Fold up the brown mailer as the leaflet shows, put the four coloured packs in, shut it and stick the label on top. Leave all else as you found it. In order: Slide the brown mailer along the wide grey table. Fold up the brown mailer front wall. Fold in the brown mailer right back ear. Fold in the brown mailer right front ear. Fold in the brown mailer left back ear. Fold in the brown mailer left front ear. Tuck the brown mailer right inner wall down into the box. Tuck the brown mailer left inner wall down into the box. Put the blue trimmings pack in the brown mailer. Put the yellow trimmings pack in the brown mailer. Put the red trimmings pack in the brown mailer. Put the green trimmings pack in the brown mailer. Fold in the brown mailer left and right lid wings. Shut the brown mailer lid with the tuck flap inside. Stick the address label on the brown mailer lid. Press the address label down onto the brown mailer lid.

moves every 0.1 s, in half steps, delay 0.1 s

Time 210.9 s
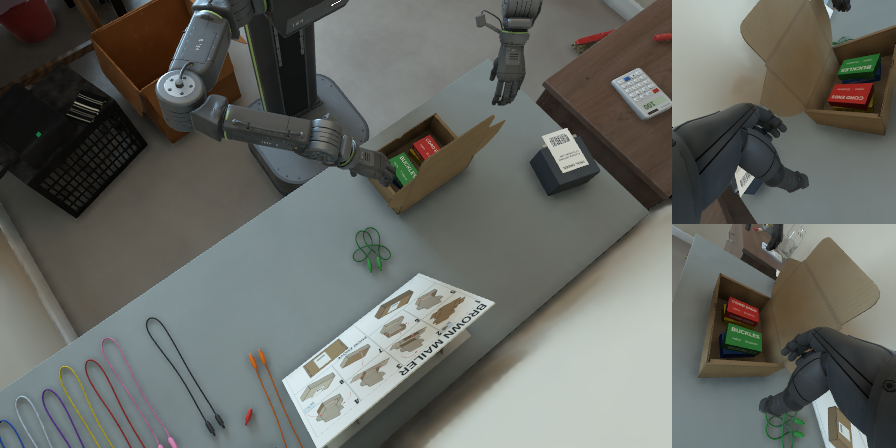C571 R524752371506600499600494495064t513502604i518577605m504577605r489578603l478576591e426705390 L604749427500600494501506600062t513498604i518424605m503423605r489423602l478425592e606708528

R461482455502546499500t500503500i500497500m500497500r500498500l499501500 L500498500500498500500t500498500i500502500m500503500r500502500l499499500
R476486458509542495500t500505500m500499500r500497500 L505498491499490511500t500495500i500503500m500501500
R488488463520536489500t500502500i500497500m500498500r500499500l499499500 L512496480495480522500t500498500i500503500m500502500r500502500l499501500
R498492468526532484500t500503500r500497500 L517496471492474532500t500498500i500502500r500503500
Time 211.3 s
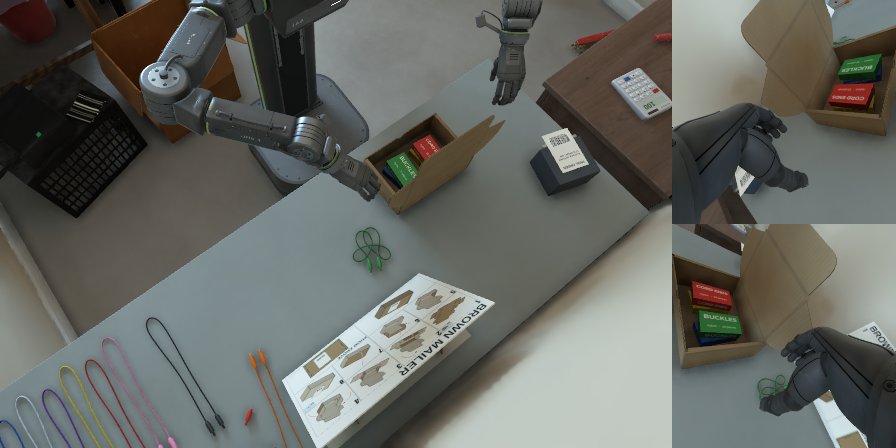C571 R517749363506600500595494468059t513504604i518575605m504575605r489576602l477576591e420702392 L604748427498600494499506600059t513496604i518425605m503425605r489425602l477425592e606708527

R503494472528530480500t500507500i500495500m500497500r500495500l500497500 L518498468490472536500t500493500i500505500m500503500r500505500l500503500
R507496471529530479500t499504500i500496500m500495500r500496500l500498500 L518496468492472538500t500496500i500503500m500505500
R512496470531528478500t500503500m500498500r500495500l500496500 L518496468492470538500t500497500i500503500m500501500r500505500l500504500
R517496471531528478500t500508500i500495500m500497500 L518496468490470536500t500492500i500506500m500503500r500503500
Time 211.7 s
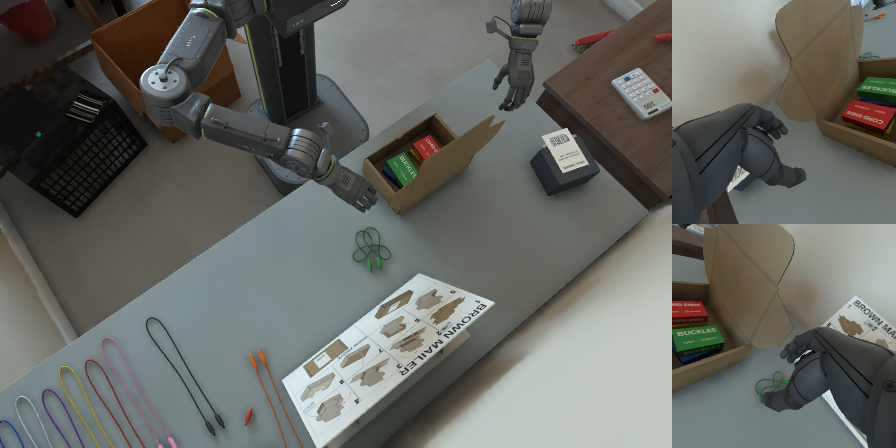C571 R517748358517598514586492450050t513509604i518570605m504573605r490571603l477573592e420704392 L607748421480597488483508598049t513491605i517430605m503427605r490429602l477428592e607709524

R520498471531528478500t500504500m500496500r500496500l500496500 L518498468490470536500t499496500i500505500m500504500r500504500l500504500
R523496471531530478500m500495500r500497500e524508491 L518498468490472536500m500505500
R523498471531530478500t500501500i500496500m500495500r500495500l500496500 L518498468490472536500t500498500i500503500m500505500r500504500l500504500
R524498473531530478500i500497500m500495500 L518498468490472536500m500505500
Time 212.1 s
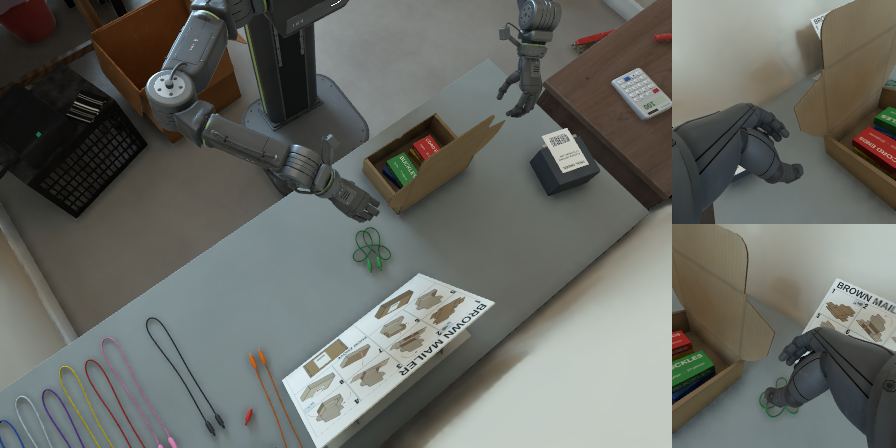C571 R521747353533590528576492435041t513514604i518566605m504568605r490567603l477568592e423707391 L609748415463590478464508593040t513486605i517435605m503432605r490433602l477432592e607711521

R526498474529528479500t500503500i500498500m499500500r500495500l500495500 L515498467492470535500t500497500m500501500r500505500l500504500
R533498484528526480500t500501500i500498500m500499500r500497500l500498500 L504498463494472533500t500491499i500504500m500502500
R538498493525522483500t500501500i500499500l500498500 L493498462494476528500t500498500i500503500m500504500e498500468
R530498499517516489500t500507499i500496500m500497500 L487498472495484519500t500496499m500503500e498500476
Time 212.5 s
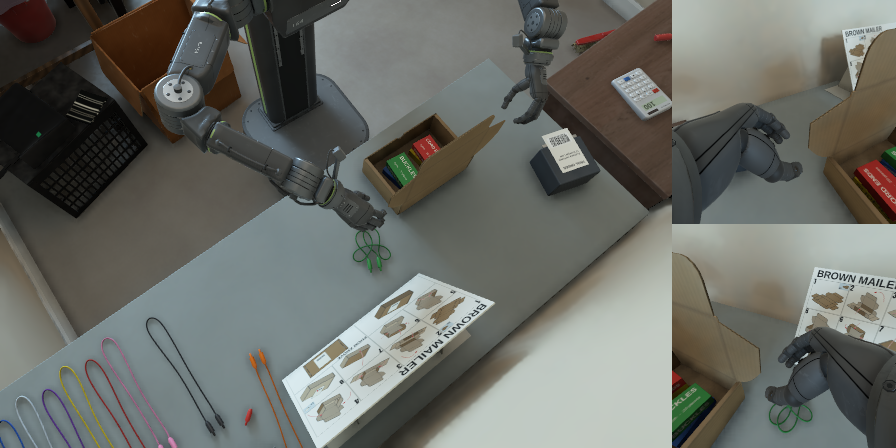C571 R528747348550578537562498421036t513516605i518563605m503565605r490562603l477564592e427709389 L611747408448578466447502585031t513481604i517439605m503436605r490439602l477437592e607713516

R517498502t500502500i500498500m500496500 Lt500502500e499498486
Rt500504500i500498500m500499500 Lm500501500
Rt500499500i500501500m500499500
Rm500499500
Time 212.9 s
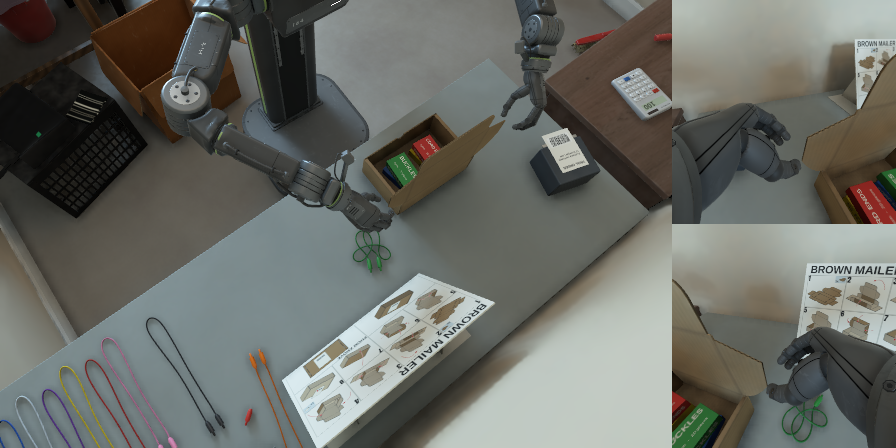C571 R531747348554575539558501418030t513519604i518560605m504562605r490561603l477563592e429709389 L610747405445574461442500582029t513481604i517440605m503438605r490439602l477437592e607713515

hold
R508498509t500501500i500499500m499500500r500499500l500499500 L489500496t500498500r500501500l500501500
R525498521t500506500i500496500m500499500 L471500483t500493499i500503500m500502500
R541498531t500501500i500499500m500499500r500498500l500498500 L456498471t500498500i500501500m500501500r500501500l500502500
R553498537t500507499i500496500m500497500 L446498464t501492498i500505499m500503499r500501500
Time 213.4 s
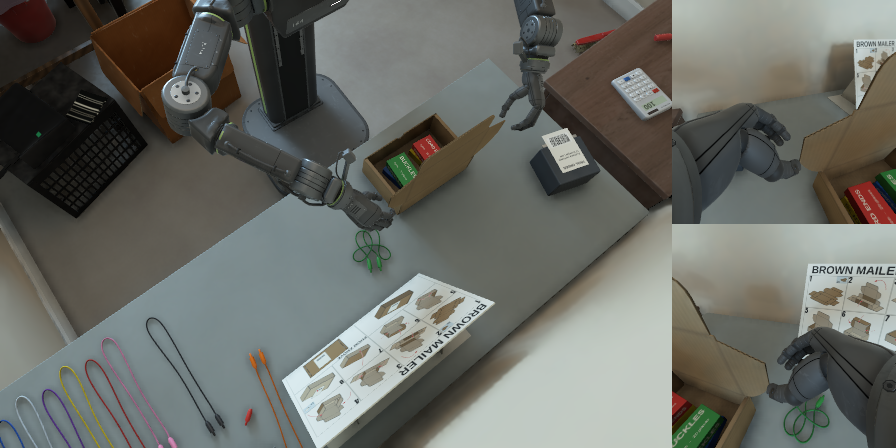C571 R532747349554575538557500418028t513520604i518560605m503561605r490561603l477562592e429708389 L609747404445574461442500582027t513479604i517440605m503439605r490440602l477437592e607712514

R545500533t500498500i500501500m500498500 L452498469t500503501i501500500m500501500
R528500521i500501500m500499500 Li500499500
Ri500501500 L487498493i500498501
hold
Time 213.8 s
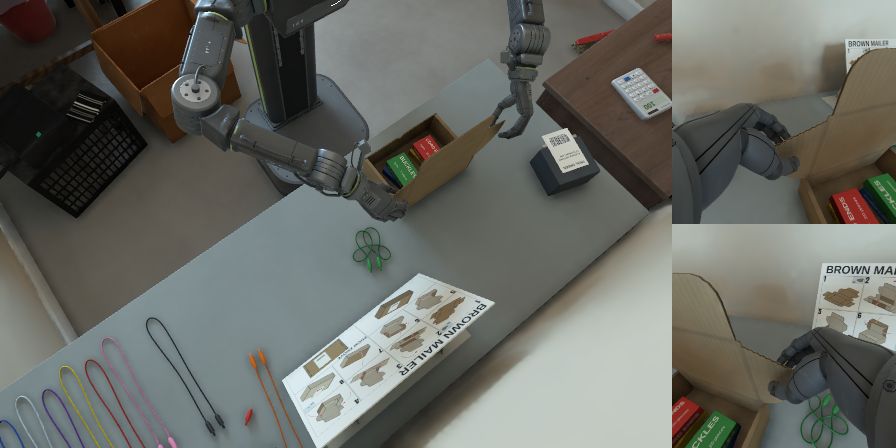C571 R540747355554575539557500418025t513521604i518559605m503559605r490559603l477561592e434706388 L601747398445574462442500582025t513479604i518442605m503441605r490441602l477439592e606711510

Rt499500500r500497500l500497500 Lt500499500r500503500l500504500
Rt500508498i500496499m500498499 Lt501491498i500504499m500502499
Rt500501500i500498500m500498500l500498500 Lt500497500i500503500m500502500r500502500l500501500
Rt501505499i500497499l499499500 Lt500495499i500503499m500501500r500501500l500501500
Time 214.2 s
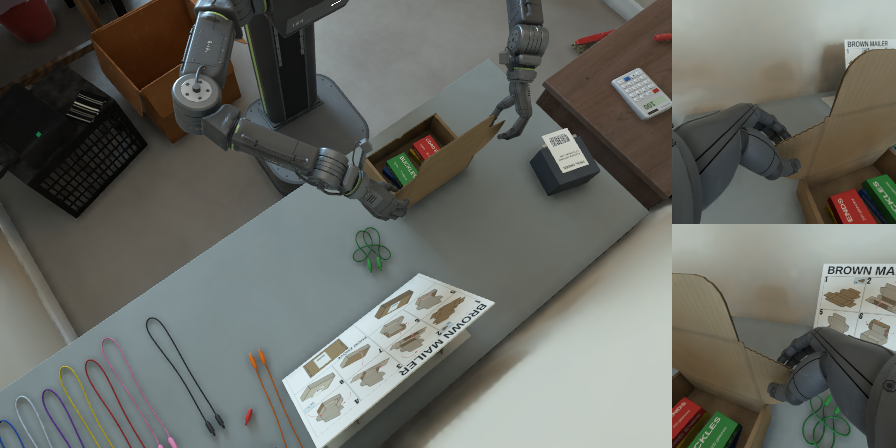C571 R540747355554575538557500418024t513522604i518558605m503558605r490557603l477559592e434706388 L601747398445574461442500582023t513478604i518442605m503442605r490443602l477442592e606711509

Rt501514496i500492498m500496499 Lt501489497i500506499m500503500
Rt500500501i500499500m501500500l500499500 Lt499500500i500501500m500500501
Rt501508498i500496499m500497499 Lt500495499i500503500m500502500
Rt499492503i500504502m500500501 Lt499508502i500497501m500501500
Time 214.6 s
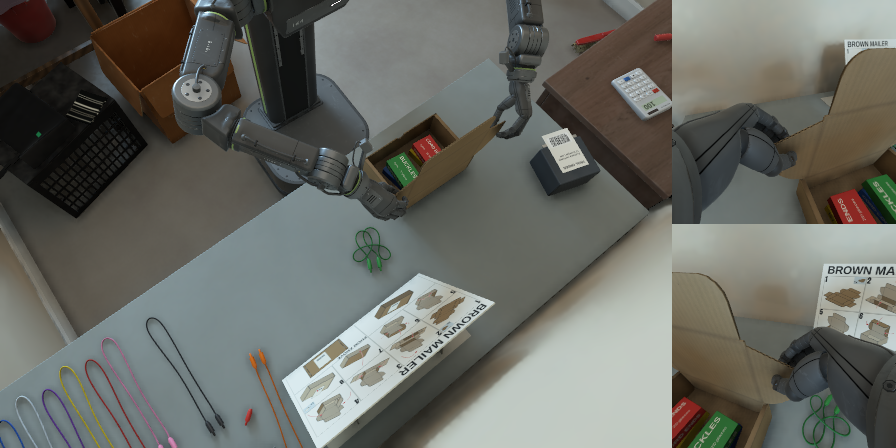C571 R540747355554575538557500418012t513530603i518553604m504555604r490556602l477558592e434706388 L601747398445574461442500582013t513471603i518447605m504444605r490444602l477442592e606711509

Rt499497502i500500501m500497501r500496500l500497500 Lt500504501i500499500m500501500r500504500l499503500
Rt500501500i500499500m500500501 Lt500498500i500502500m500502500
Rt502516495i500492498m500496499 Lt500500501i500502500r500502500l500502500
Rt500499500i500499500m500499500 Lt500496499r500501500l500501500
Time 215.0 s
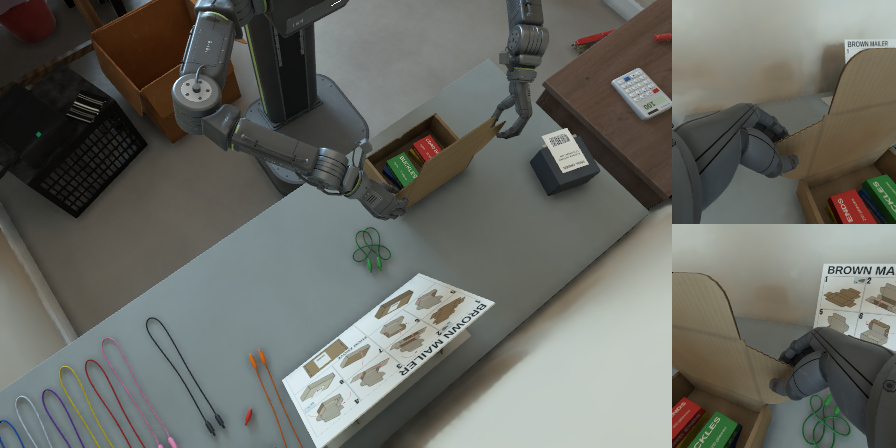C571 R540747355554575538557500418014t513527604i518553605m504554605r490554603l477555592e434706388 L601747398445574461442500582015t513474604i518446605m504445605r490447602l477445592e606711509

Rm500499500 Lt501488496i500506498m500504499
Rt499490502 Lt500501500i500500501m500501500
Rt500498501i500500501m500499500r500497500l500496500 Lt500503501i500502500m500504500r500503500l500504500
Rt501508498i500497499m500498499 Lt500499500i500501500m500501500
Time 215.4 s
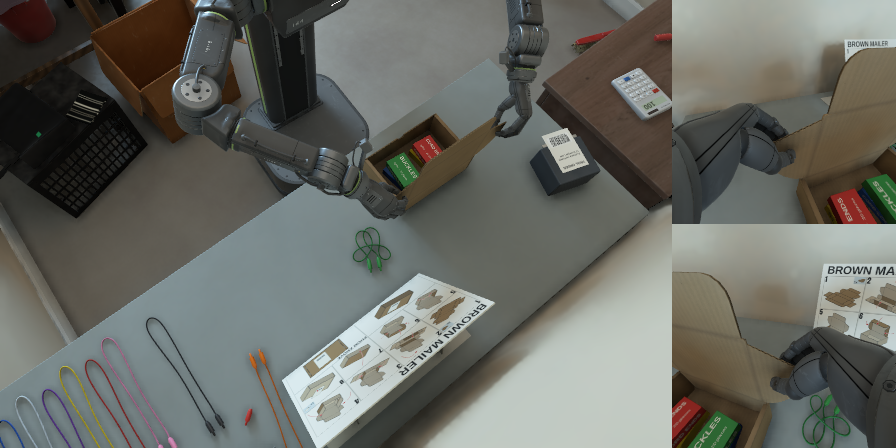C571 R540747355554575538557500418012t513527604i518552605m504552605r490552602l477555592e434706388 L601747398445574461442500582004t513466602i518451604m504448605r490447602l477445592e606711509

Rt500502500i500499500m500498500l500498500 Lt501485495i500508497m500504499
Rt500505499i500497499l500499500 Lt500501501i500501500m500501500
Rt501513495i500492498m500497499 Lt500500501i500501500m500501500r500505500l500504500
Rt499500500i500500501m499500500 Lt501494497i499505498m500502499
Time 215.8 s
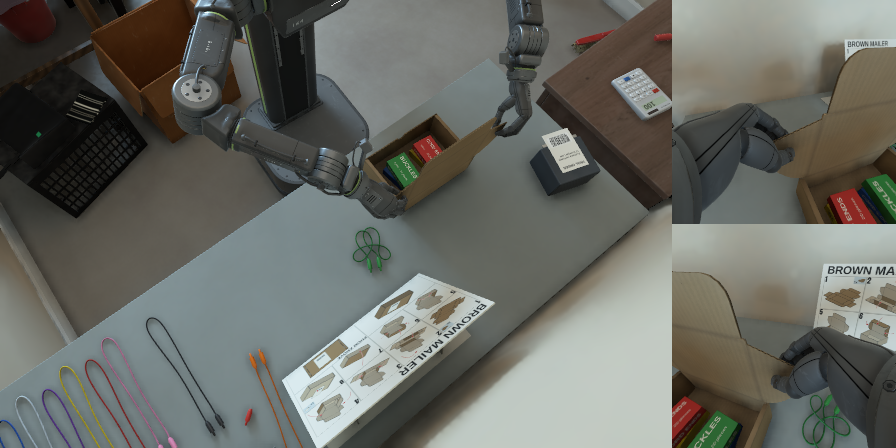C571 R540747355554575538557500418007t513531604i518550605m504550605r490550602l477551592e434706388 L601747398445574461442500582001t513465602i518452604m504451605r490450602l477449592e606711509

Rt501507497i500497499m500498499r500496500l500496500 Lt501488495i499507498m500504499r500499500l500499500
Rt501508497i499495498m500498499 Lt501491496i500505498m500503499r500502499l500503500
Rt502517492i499491495m501495498 Lt502485494i500509497m500504499r500504498
Rt503522488i499488494m500494497r501494498 Lt503477488i500514494m500507497r500504498
